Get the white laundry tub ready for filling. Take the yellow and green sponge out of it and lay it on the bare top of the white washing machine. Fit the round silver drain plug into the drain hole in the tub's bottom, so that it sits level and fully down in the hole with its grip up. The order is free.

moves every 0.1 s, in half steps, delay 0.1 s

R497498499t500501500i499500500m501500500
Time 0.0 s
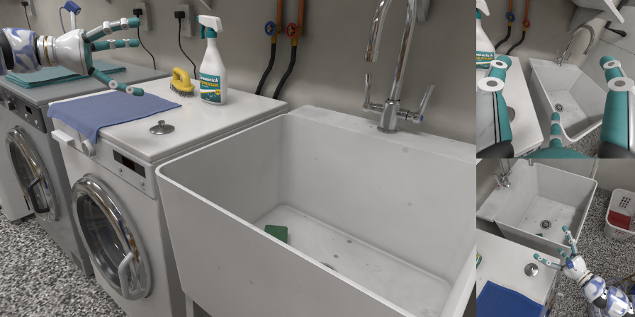C527 R445532436595507529528513405142t500418647i571541647m429541647e355525352

R499506510501500506500t500512500i490494500m510494500
R501518527502500515500
R505526541504502528500t500511499i491495499m509495499
R504532548505502538500t500507499i491495499m509495499
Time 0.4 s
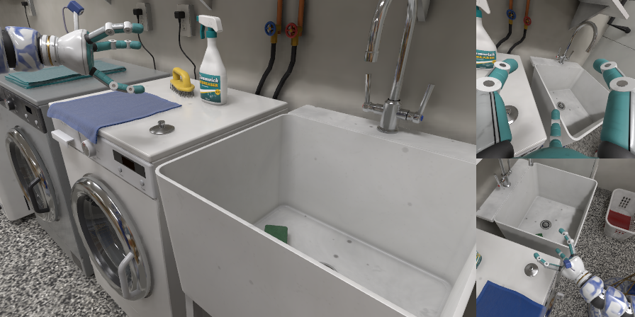C527 R446533438595512529527515405126t500429647i561535647m439535647e355524355

R504530548508502543500t500506500i490495500m510495500
R504530544509500548500t500505500i490494500m510494500e478420572
R505526538509500548500t500506500i489494500m511494500e489426566
R505524534507500549500t500507500i490494500m510494500e501434559
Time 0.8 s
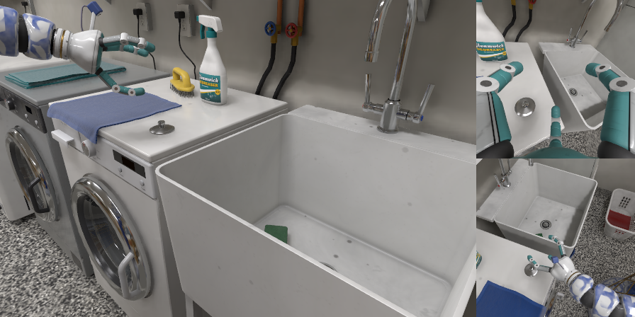C527 R446540446590534528521524405105t500436647i551530647m449530647e351514367

R506524531507500549500t500508500i490494500m510494500e512442558
R505524529507500549500t500508500i490494500m510494500e520448555
R504528528507500549500t500508500i490494500m510494500e526456554
R503528526506500547500t500509500i490494500m510494500e535470554
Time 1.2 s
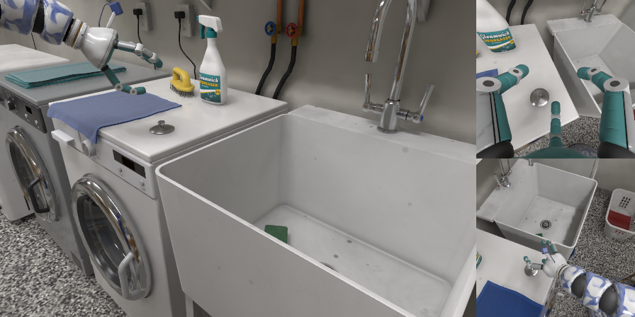C527 R447545451577556529512533406080t500446646i539523647m461523647e352504376

R504530523504502548500t500509500i490494500m510494500e545484551
R504530523504502548500t500512500i491495500m509495500e556500547
R503530526505500550500t500512500i496497500m504497500e567510545
R502532524505500550500t500512500i497498500m503498500e569502549
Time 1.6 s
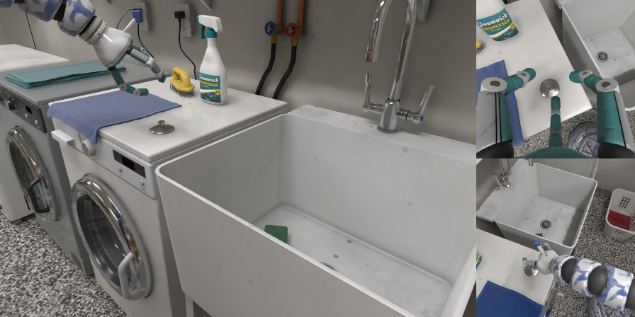C527 R448551455560574530501537407055t500458647i528516647m472516647e358501385

R503536521503500551500t500501500i498499500m502499500e573500548
R504540519502500549500t500507498i488493496m512493496e580508544
R504546516502500549500t500505500i499500500m501500500e584508543
R503554514502502549500t500510498i491495497m509495497e586510539
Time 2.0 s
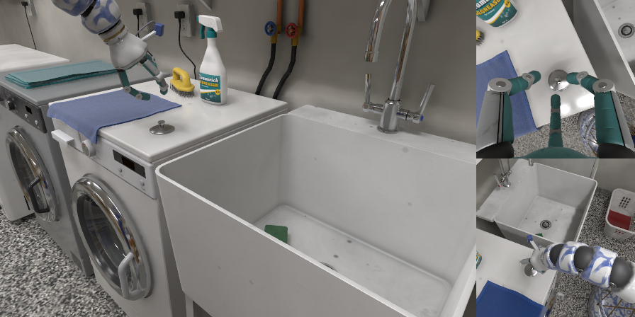C527 R448558459537587532491538408040t500466646i522513645m478513645e370502392

R503554510502502545500t500502501i505503502m495503502e579510531
R502550508502500533500e564516519
R499538503503500521500
R500522500501500511500
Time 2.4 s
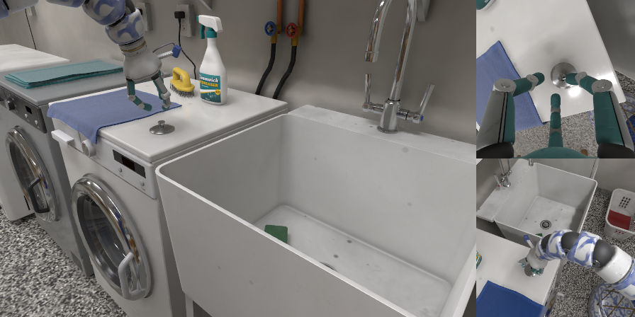C527 R448568462516593533481536408041t500471646i524514646m476514646e383504398

hold
hold
hold
hold
hold
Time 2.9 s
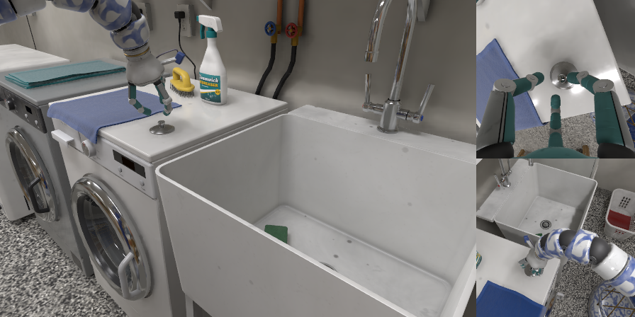C527 R448570462513593533480535409043t500470647i525515647m474515647e386505398

hold
R498496497
hold
R496496497
R496496497
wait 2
R501502497
R503520496
R507540496
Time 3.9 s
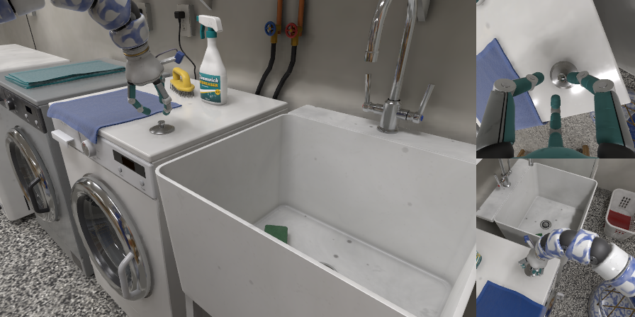C527 R448570462513593533480535409043t500470647i525515647m474515647e385505398

R505552497
R501554497
R496538497
hold
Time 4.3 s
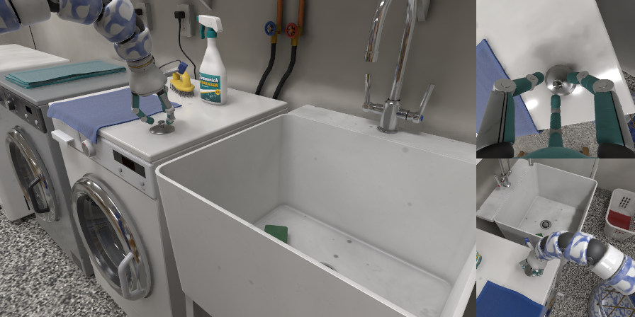C527 R449577461513593533480535409043t500470647i525515647m474515647e387509397

R499504498
Rt500506500i494497500m505497500
R499500498500502500500t500512500i489494500m510494500
Rt500512500i489494500m510495500
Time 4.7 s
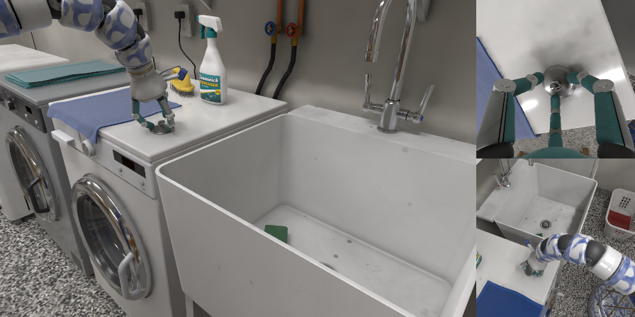C527 R449580461513593533480535409042t500471647i525514647m475514646e387510397

Rt500512500i489493500m511494500
Rt500502499i497498499m502499499
Rt500504498i495497497m506497497
R497496499t500504497i494497496m506496496
